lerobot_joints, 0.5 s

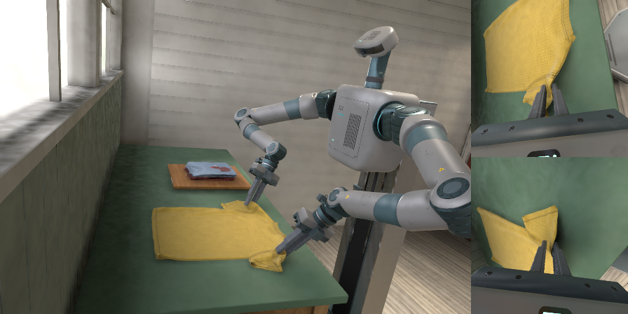R joints 64 47 -111 142 -164 73 15, 423 -132 30, 45 27 -85, -88 0 -47, 16. L joints 69 64 -117 140 13 -51 8, 424 216 29, 45 -34 -83, -88 0 -48, 16. Torso joints 753. Base. Camera 897 1047 590, -30 -91 -28, -95 27 12
{"right_j1.pos": 63.8, "right_j2.pos": 46.9, "right_j3.pos": -110.6, "right_j4.pos": 142.2, "right_j5.pos": -164.5, "right_j6.pos": 73.1, "right_j7.pos": 15.0, "right_grip.pos": 12, "left_j1.pos": 69.1, "left_j2.pos": 64.1, "left_j3.pos": -117.5, "left_j4.pos": 140.3, "left_j5.pos": 13.0, "left_j6.pos": -51.2, "left_j7.pos": 8.3, "left_grip.pos": 12, "t1.pos": 753.3, "forward.pos": 0.0, "left.pos": 0.0, "turn_left.pos": 0.0}

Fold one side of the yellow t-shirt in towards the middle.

{"right_j1.pos": 70.0, "right_j2.pos": 48.7, "right_j3.pos": -109.1, "right_j4.pos": 141.6, "right_j5.pos": -148.0, "right_j6.pos": 68.3, "right_j7.pos": 11.8, "right_grip.pos": 26, "left_j1.pos": 78.9, "left_j2.pos": 64.5, "left_j3.pos": -120.1, "left_j4.pos": 139.5, "left_j5.pos": 33.6, "left_j6.pos": -48.5, "left_j7.pos": 0.6, "left_grip.pos": 26, "t1.pos": 753.4, "forward.pos": 0.1, "left.pos": 0.0, "turn_left.pos": 0.0}
